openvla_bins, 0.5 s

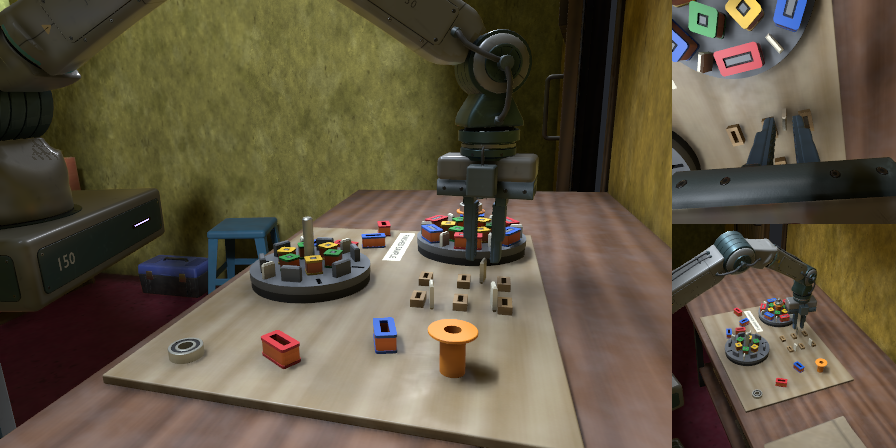R 187 34 605, 4 97 25, 90 8 -43, 19. Camera 1042, -5 -97 -25

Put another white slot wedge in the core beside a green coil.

128 136 130 128 128 128 43
